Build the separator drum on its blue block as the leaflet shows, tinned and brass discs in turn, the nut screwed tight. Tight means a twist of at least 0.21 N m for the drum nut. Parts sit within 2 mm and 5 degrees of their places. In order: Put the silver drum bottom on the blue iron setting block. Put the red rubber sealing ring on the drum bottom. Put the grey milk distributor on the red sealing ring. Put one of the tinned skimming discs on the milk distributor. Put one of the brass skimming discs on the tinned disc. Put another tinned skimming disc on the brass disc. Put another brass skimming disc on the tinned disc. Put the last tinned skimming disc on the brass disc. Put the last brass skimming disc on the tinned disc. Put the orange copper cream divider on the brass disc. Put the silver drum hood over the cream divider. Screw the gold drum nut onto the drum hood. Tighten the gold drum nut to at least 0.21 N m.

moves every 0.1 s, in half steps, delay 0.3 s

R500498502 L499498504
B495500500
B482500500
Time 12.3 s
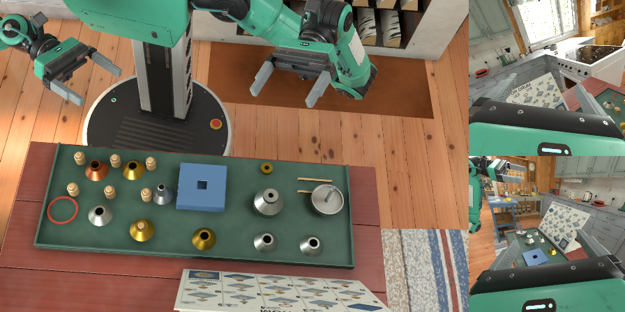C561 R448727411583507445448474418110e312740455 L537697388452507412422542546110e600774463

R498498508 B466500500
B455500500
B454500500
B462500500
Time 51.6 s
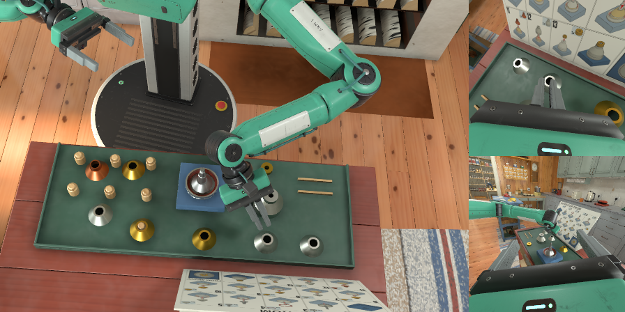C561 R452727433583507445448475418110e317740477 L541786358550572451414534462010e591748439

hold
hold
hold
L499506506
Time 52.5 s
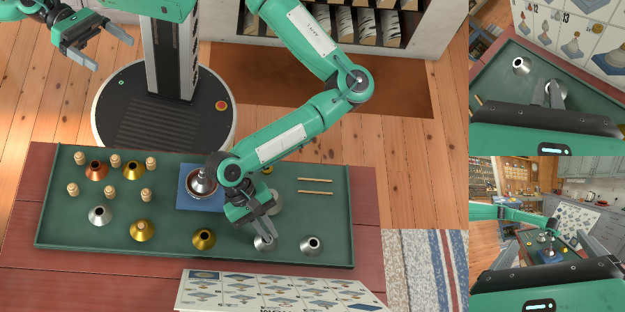C561 R452727433583507445448475418110e317740477 L546794355556569455419537456010e588752438

hold
hold
L500500502500500498490
hold
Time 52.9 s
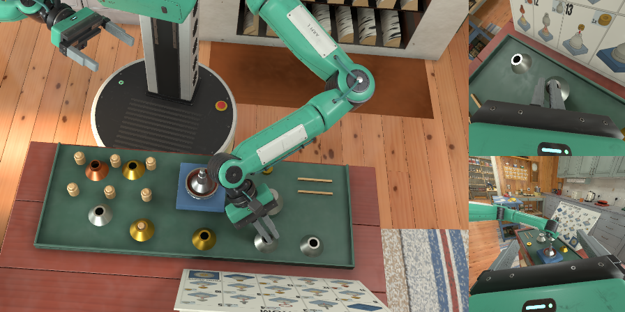C561 R452727433583507445448475418110e317740477 L547798356556569454419537455010e589753439

L500500502
hold
hold
L500500502
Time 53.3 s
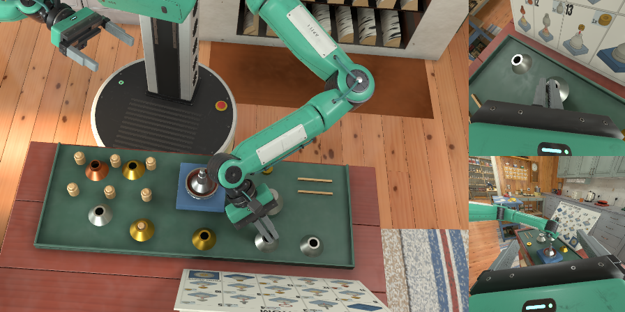C561 R452727433583507445448475418110e316740477 L547797356557568454419538455005e589753439

L500498502
L500494502
L500492502
L500490502
L500488502
hold
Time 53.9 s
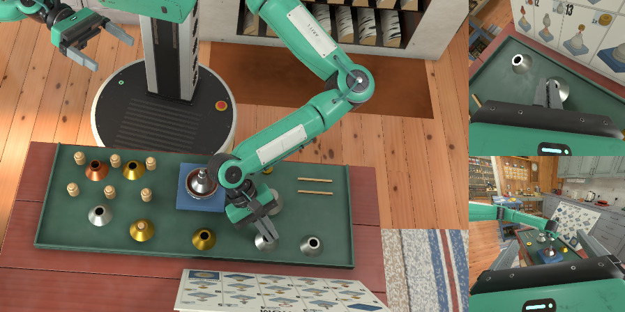C561 R452727433583507445448475418110e317740477 L547797356557568455419538456004e589753439

hold
hold
L499482504500502500500
L499464506500506500500
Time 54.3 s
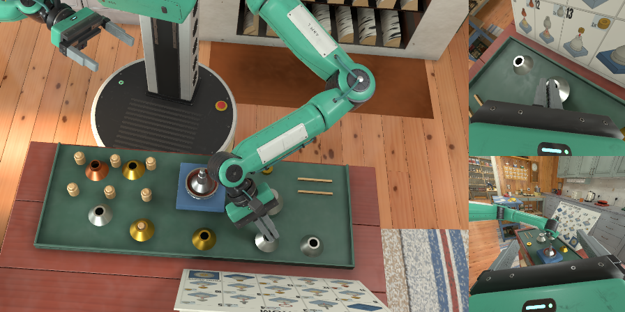C561 R452727433583507445448475418110e317740477 L547796356557569455419538456004e589752439

L499438516501512496500
L499422531501520494500
L499426551501524494500
L499444569501524494500
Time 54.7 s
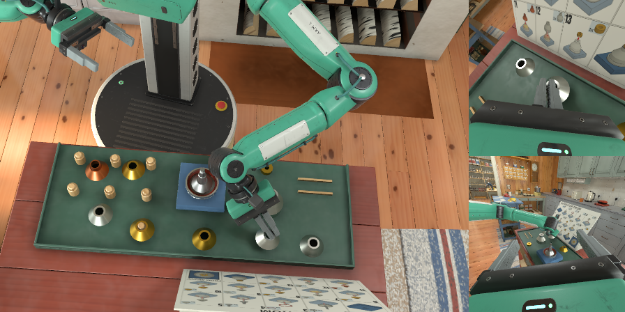C561 R452727433583507445448475418110e317740477 L547791357556569453418538458004e590751439

L499474580502522492500
L499498578502520492500e538474543
L501520560503516495500e531484537
L500530539502512498500
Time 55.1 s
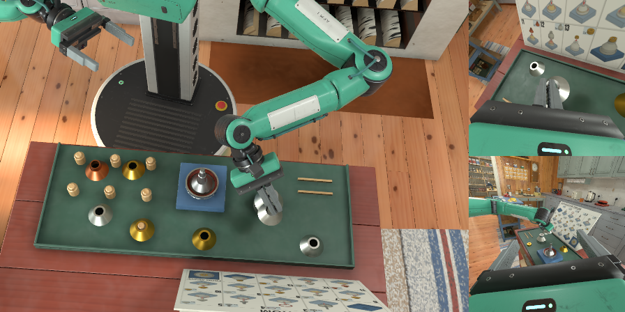C561 R452727433583507445448475418110e317740477 L547778368550567445414542473004e598744446

L500530520
L498520508500502500500
L499510504
L497502503500500500510
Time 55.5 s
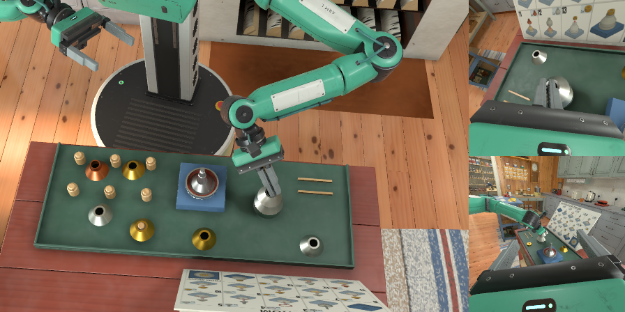C561 R452727433583507445448475418110e316740477 L547782379546566440412545483004e604741454

L499498504500500500505
hold
hold
hold
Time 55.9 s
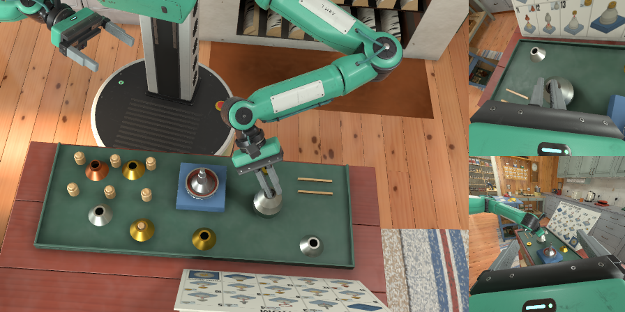C561 R452727433583507445448475418110e316740477 L547784379546566440412545483014e604742454

L498490502
L498482502499500504500
L496484501500500516500
L496492501502498527500
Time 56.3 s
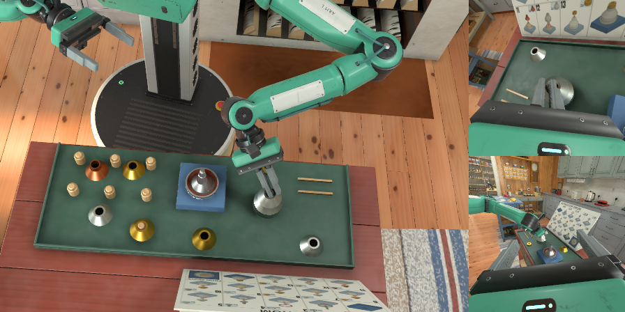C561 R452727433583507445448475418110e316740477 L547784379546566440412545483008e604742454

L493496503503498533500
L493498503504498538500
L491498502504498540500
L492498500502498537540
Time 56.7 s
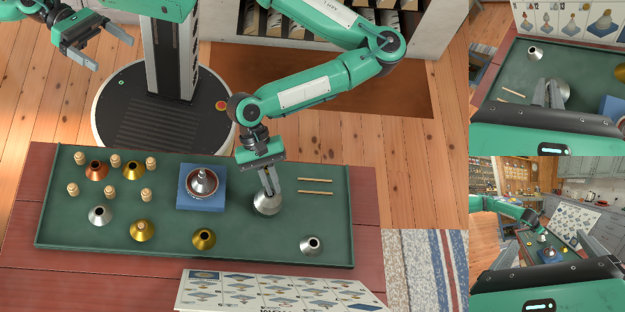C561 R452727433583507445448475418110e317740477 L546782379537572441407533483008e606739457

L492496500501498531540
L494498501503498523540
L496498501501500513530
hold
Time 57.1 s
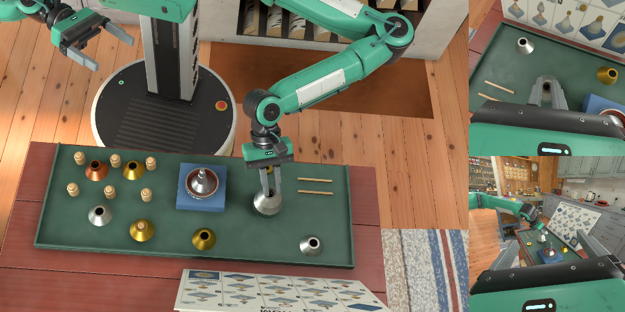C561 R452727433583507445448475418110e316740477 L545782379517580443402508482027e610735464

hold
hold
hold
hold
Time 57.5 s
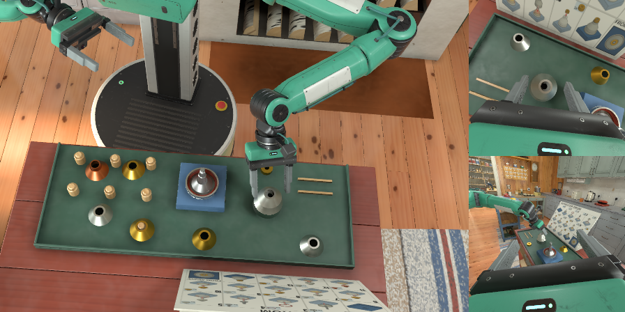C561 R452727433583507445448475418110e316740477 L544782379511582444402500481068e612734467

L500500500499500494500
L502502500501500488500
L502504500501500486500
L502510500501500488500
L500522502
L499532504
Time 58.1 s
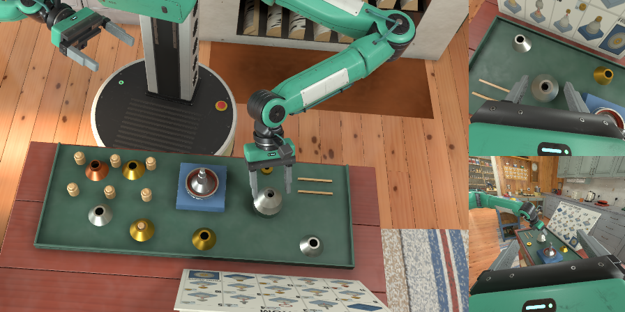C561 R452727433583507445448475418110e316740477 L544783378515582444402505481068e611735465

L500528502
L500518502
L500508502
hold
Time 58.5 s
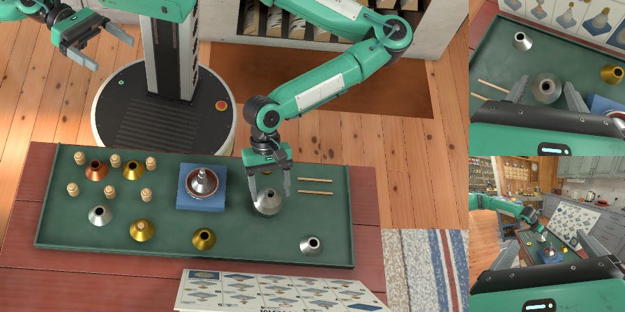C561 R452727433583507445448475418110e316740477 L545788378518581444402509482068e610737463

hold
L498496502498500500460
L498496502498500500460
L497498503500500498460
L500498502500500498490
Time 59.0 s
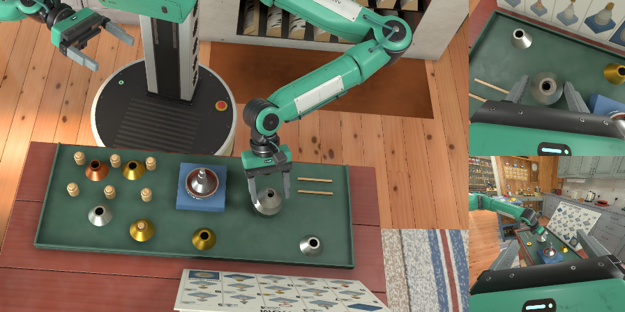C561 R452727433583507445448475418110e316740477 L545790378518581444402509481068e610737463

L500498502500500500490
L500498502500500500490
hold
hold
hold
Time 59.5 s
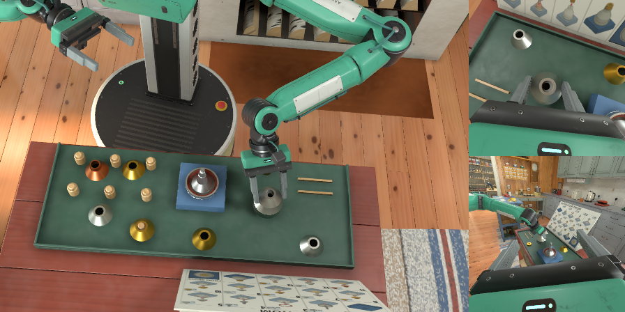C561 R452727433583507445448475418110e316740477 L545790378519581444402510481057e610738463

hold
L500486502
L498472502
L491458504500502502500
L478454507500506502500
L452452512502516502500
L427452517501528504500
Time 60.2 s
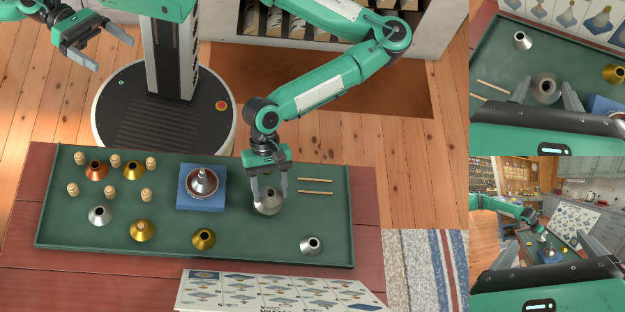C561 R452727433583507445448475418110e316740477 L545788378519581444402510481057e610737463

L409454521501534506500e484500470
L405458524501534506500e479500463
L400464525501534506500
L400472525503534507500
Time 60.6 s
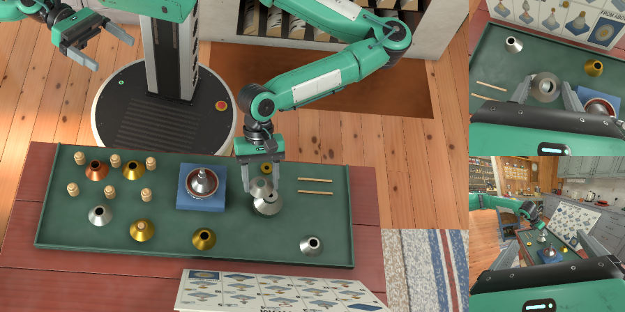C561 R452727433583507445448475418110e316740477 L535778380511581443401508493057e609737461

L407482523503532507500
L418494521501528506500
L443504516501518504500
L469512510500510502500
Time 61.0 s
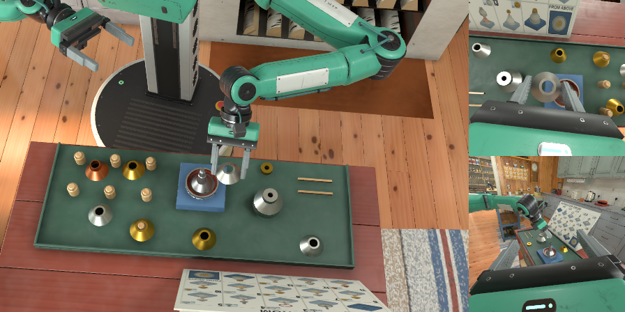C561 R452727433583507445448475418110e317740477 L515771385493582443402503517057e604738452

L489510506
hold
hold
hold
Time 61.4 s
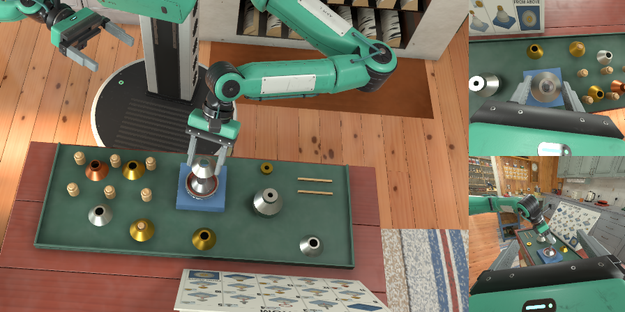C561 R452727433583507445448475418110e317740477 L502772388483582446405500531057e599741447

L500510500502500502500
L500524500503500503500
L500538500
L498544502
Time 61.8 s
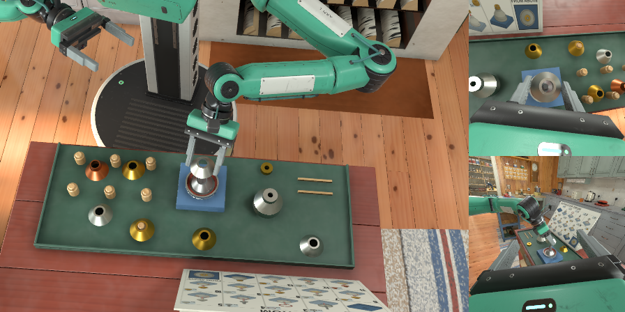C561 R452727433583507445448475418110e317740477 L502773388482582446405500532057e599741447

L498548502
L500546502
L500540502
L499532504
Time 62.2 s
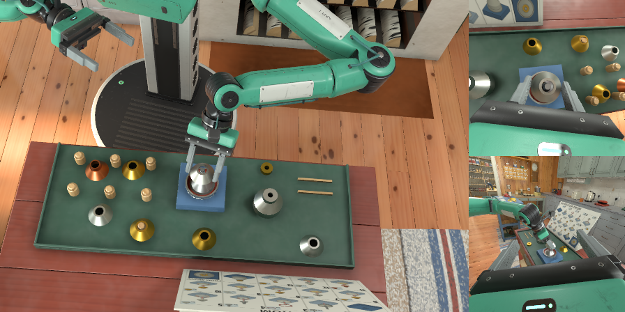C561 R452727433583507445448475418110e316740477 L502780387481583447405499532057e599744448

L500520502
L500512502
L500504502502500502500
L499500504502500500510
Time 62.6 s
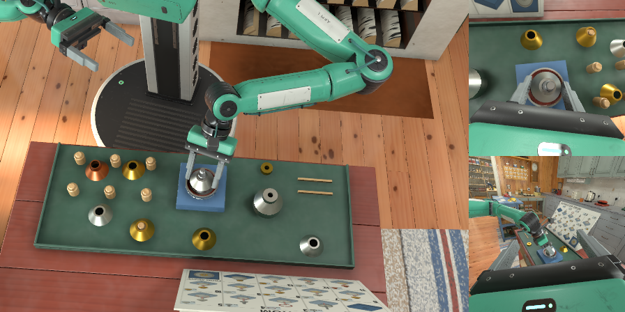C561 R452727433583507445448475418110e316740477 L502790388481583447405499532057e599747449

L500498502500500500507
hold
hold
hold
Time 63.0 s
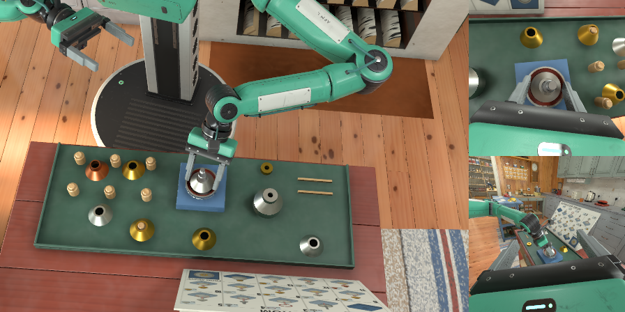C561 R452727433583507445448475418110e316740477 L502791388481583448405498532067e600748449

hold
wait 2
L498484498500500502500e501488496
L500470490499498506500
L501462466499496514500
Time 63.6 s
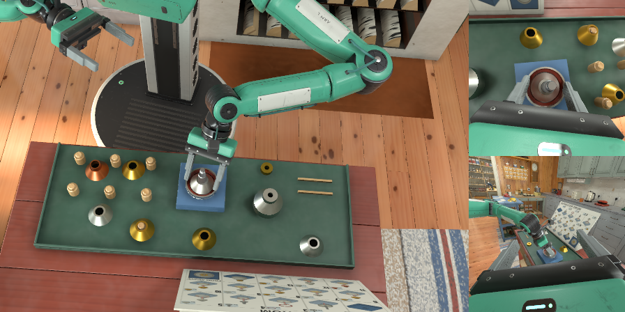C561 R452727433583507445448475418110e316740477 L502791387481583447405498532064e599748449

L501468439499496522480
L501482412498494530500
L501500400499494533460
L503520400499494534466
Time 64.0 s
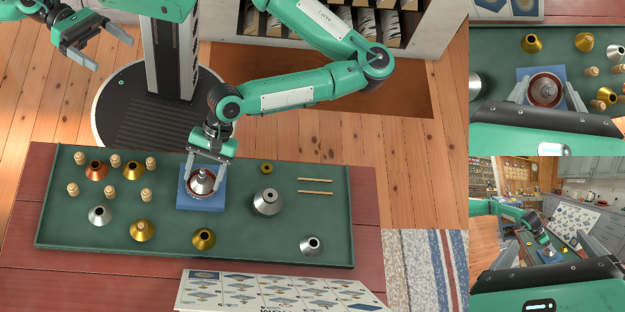C561 R452727433583507445448475418110e317740477 L502786384477582447405494530064e600745449

L503532413497494532500
L503536441497494524500
L501530469497498512500
L498518491
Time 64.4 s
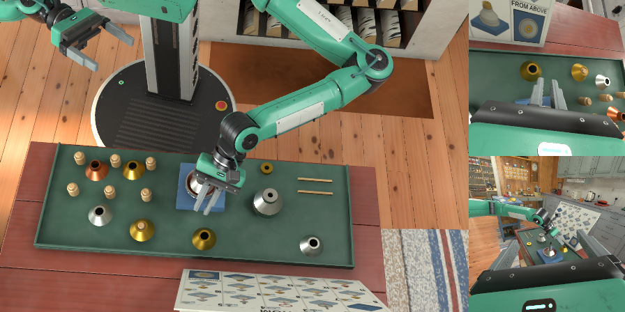C561 R452727433583507445448475418110e316740477 L503786364462575445408473527010e599747449

L498506500498500502500
hold
hold
L500506502
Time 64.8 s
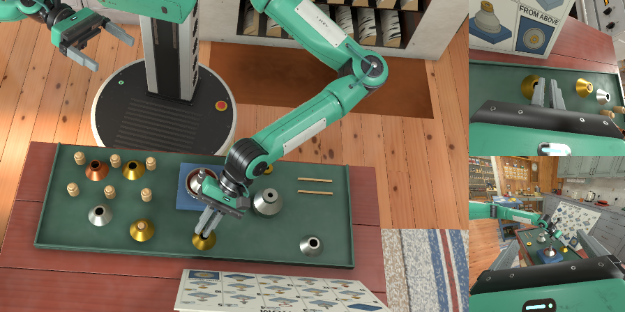C561 R452727433583507445448475418110e316740477 L503793356455569444411463525010e598751448

L500514502e497498495
L495520503e495504495
L493518505
L491514504
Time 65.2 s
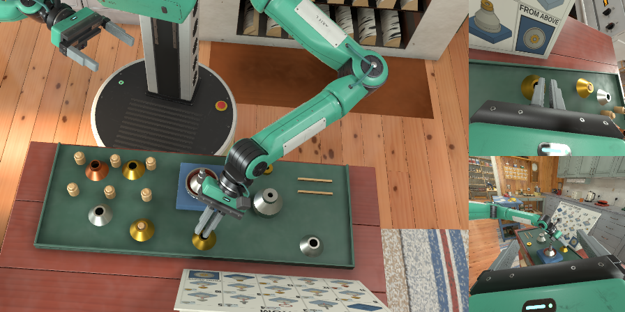C561 R452727433583507445448475418110e317740477 L503793356455569443411463525010e598752449

L495508503
hold
hold
hold
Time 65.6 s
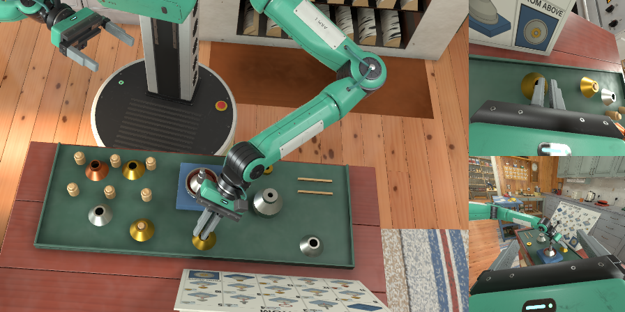C561 R452727433583507445448475418110e316740477 L502797356455569443411463525010e597753448

L499502504502500500490
hold
hold
hold
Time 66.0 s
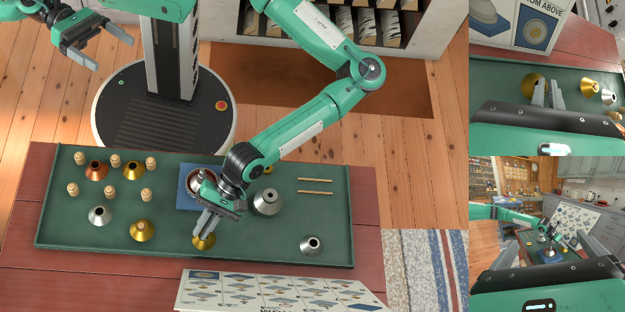C561 R452727433583507445448475418110e317740477 L502798356455568443411463525008e597753448

hold
L498500502
L498498502
L500496502
L500494502
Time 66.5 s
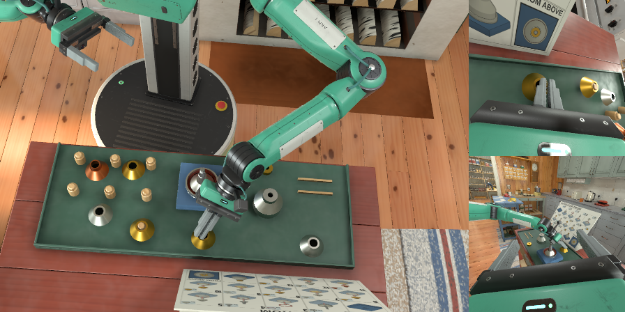C561 R452727433583507445448475418110e316740477 L502797356455568443411462525004e597753448

L499496504
L500490502
L500492502
hold
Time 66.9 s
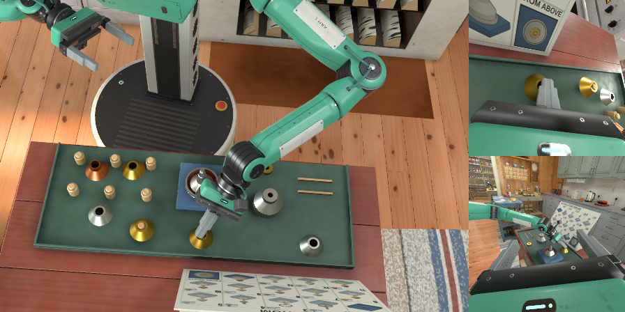C561 R452727433583507445448475418110e316740477 L502797356455569443411462525000e597753448

hold
L497496503500506500510
L497494503500514500500
L497492503500522500500
